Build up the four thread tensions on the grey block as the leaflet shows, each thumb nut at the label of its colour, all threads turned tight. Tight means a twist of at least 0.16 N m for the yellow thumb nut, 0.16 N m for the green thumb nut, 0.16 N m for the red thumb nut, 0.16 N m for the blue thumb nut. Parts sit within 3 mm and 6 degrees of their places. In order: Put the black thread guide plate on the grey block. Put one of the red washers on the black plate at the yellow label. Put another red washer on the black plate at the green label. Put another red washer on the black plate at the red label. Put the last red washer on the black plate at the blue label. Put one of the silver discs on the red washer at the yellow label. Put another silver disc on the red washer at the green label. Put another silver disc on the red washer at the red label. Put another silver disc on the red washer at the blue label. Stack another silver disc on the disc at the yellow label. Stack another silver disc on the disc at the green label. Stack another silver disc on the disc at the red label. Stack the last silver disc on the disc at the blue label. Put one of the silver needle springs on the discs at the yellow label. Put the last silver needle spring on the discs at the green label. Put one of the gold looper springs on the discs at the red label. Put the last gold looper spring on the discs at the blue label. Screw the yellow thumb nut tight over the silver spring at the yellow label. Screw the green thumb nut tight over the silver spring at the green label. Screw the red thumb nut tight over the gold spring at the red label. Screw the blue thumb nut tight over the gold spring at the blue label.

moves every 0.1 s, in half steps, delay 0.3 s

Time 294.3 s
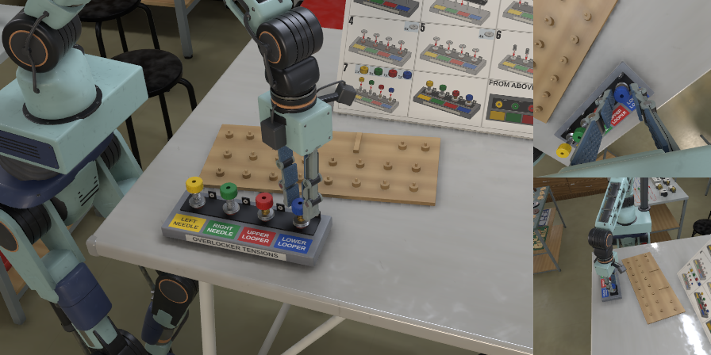C539 R497700477500600500569500428033e444596539

R500500500500396500500
R500500500500396500500
R500500500500398500500
R500500500500398500500
R500500500500396500500
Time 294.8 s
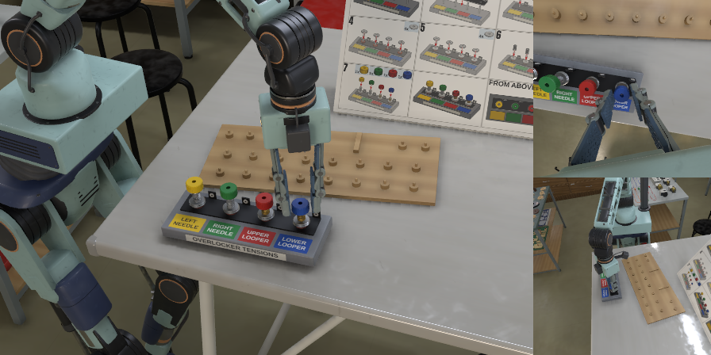C539 R497700477500600499598500518033e439594533

R500500500502396501500
R500500500502398501500
R500500500500396500500
R500500500500396500500
R500500500500398500500
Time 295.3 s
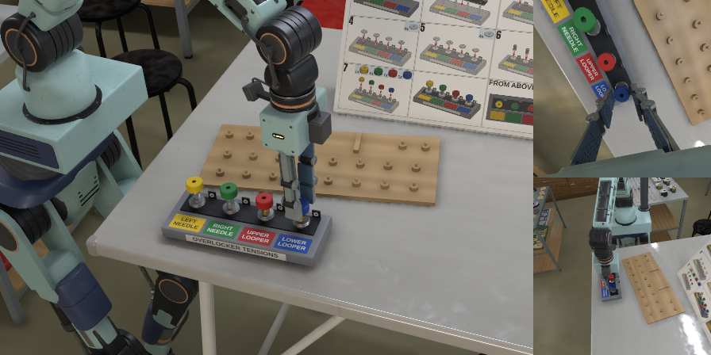C539 R497700477500600500540500592033e435593528

R500502500501398498500
R498502499501398498500
R498500499500396500500
R500500500500396500500e493502486
R500500500500396500500
